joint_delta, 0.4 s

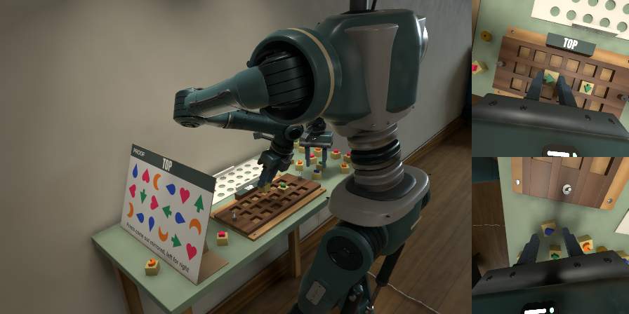R joints 30 60 -68 122 -130 79 128, 299 -241 61, 0 0 -100, 93 37 0, 46. L joints 75 5 -119 114 46 -91 -60, 316 20 94, 40 17 -90, 4 -99 -17, 29. Torso joints 459. Base. Camera -374 764 628, 68 -62 -40, -70 -71 -9

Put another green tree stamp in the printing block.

L468490464462461527497495 B500500500
